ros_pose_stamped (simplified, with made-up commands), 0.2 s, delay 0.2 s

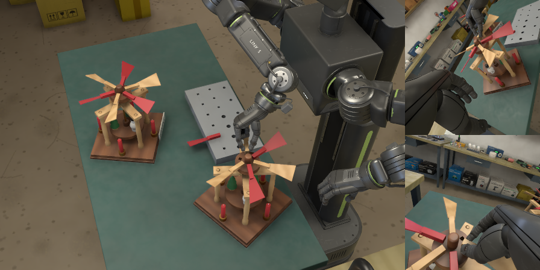R 370 192 235, 11 40 -91, 97 -25 0, 1, tips 14 30 104, 13 48 105, 5 38 52, -9 36 47, -18 35 43. L 236 423 262, 0 0 -100, -82 58 0, 36, tips 12 -15 104, 18 -63 105, 3 -64 105, -10 -64 102, -23 -66 92. Base. Camera 739 935 1233, -21 -62 -75, -94 33 -1
right_pose: {position: {x: 0.3704, y: 0.1917, z: 0.2349}, orientation: {x: -0.772, y: -0.598, z: -0.171, w: 0.130}}
right_gripper: {position: 0.0008}
right_thumb: {thumb_x: 0.0141, thumb_y: 0.0298, thumb_z: 0.1045}
right_index: {index_x: 0.0132, index_y: 0.0485, index_z: 0.1054}
right_middle: {middle_x: 0.0055, middle_y: 0.0381, middle_z: 0.0523}
right_ring: {ring_x: -0.0089, ring_y: 0.0363, ring_z: 0.0471}
right_little: {little_x: -0.0184, little_y: 0.0355, little_z: 0.0429}
left_pose: {position: {x: 0.2357, y: 0.4227, z: 0.2623}, orientation: {x: 0.460, y: -0.888, z: 0.001, w: 0.000}}
left_gripper: {position: 0.0358}
left_thumb: {thumb_x: 0.0122, thumb_y: -0.0151, thumb_z: 0.1044}
left_index: {index_x: 0.0176, index_y: -0.0632, index_z: 0.1052}
left_middle: {middle_x: 0.0035, middle_y: -0.0639, middle_z: 0.1048}
left_ring: {ring_x: -0.0104, ring_y: -0.0641, ring_z: 0.1022}
left_little: {little_x: -0.0233, little_y: -0.0658, little_z: 0.0915}
base: {forward: 0.0000, left: 0.0000, turn_left: 0.000}

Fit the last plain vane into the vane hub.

right_pose: {position: {x: 0.3704, y: 0.1899, z: 0.2276}, orientation: {x: -0.766, y: -0.597, z: -0.190, w: 0.141}}
right_gripper: {position: 0.0000}
right_thumb: {thumb_x: 0.0157, thumb_y: 0.0433, thumb_z: 0.0997}
right_index: {index_x: 0.0151, index_y: 0.0355, index_z: 0.1005}
right_middle: {middle_x: 0.0055, middle_y: 0.0381, middle_z: 0.0522}
right_ring: {ring_x: -0.0091, ring_y: 0.0366, ring_z: 0.0470}
right_little: {little_x: -0.0181, little_y: 0.0355, little_z: 0.0429}
left_pose: {position: {x: 0.2356, y: 0.4226, z: 0.2624}, orientation: {x: 0.460, y: -0.888, z: 0.001, w: 0.000}}
left_gripper: {position: 0.0359}
left_thumb: {thumb_x: 0.0120, thumb_y: -0.0149, thumb_z: 0.1044}
left_index: {index_x: 0.0176, index_y: -0.0629, index_z: 0.1053}
left_middle: {middle_x: 0.0035, middle_y: -0.0638, middle_z: 0.1048}
left_ring: {ring_x: -0.0105, ring_y: -0.0648, ring_z: 0.1022}
